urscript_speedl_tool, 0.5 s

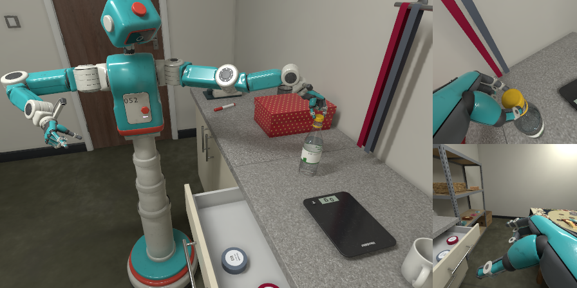R -396 395 651, 84 54 -12, 0 -23 -97, 47, tips 10 -8 81, 10 69 82, 4 28 49, -6 26 44, -14 26 40. L 336 396 818, 16 88 -44, -94 0 -33, 17, tips 9 -13 82, 10 -49 83, 4 -30 41, -6 -28 37, -14 -28 34. Camera 773, 0 53 85, 100 0 0

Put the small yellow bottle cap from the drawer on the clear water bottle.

speedl(in_tool([0.000, 0.000, 0.000, 0.00, 0.00, 0.00]), a=5) # right
rq_move(66) # right
set_thumb([0.000, 0.000, 0.000]) # right
set_index([0.000, 0.000, 0.000]) # right
set_middle([0.000, 0.000, 0.000]) # right
set_ring([0.000, 0.000, 0.000]) # right
set_little([0.000, 0.000, 0.000]) # right
speedl(in_tool([-0.010, 0.000, 0.019, 0.00, 0.00, 0.00]), a=5) # left
rq_move(248) # left
set_thumb([0.000, 0.000, 0.000]) # left
set_index([0.000, 0.000, 0.000]) # left
set_middle([0.000, 0.000, 0.000]) # left
set_ring([0.000, 0.000, 0.000]) # left
set_little([0.000, 0.000, 0.000]) # left
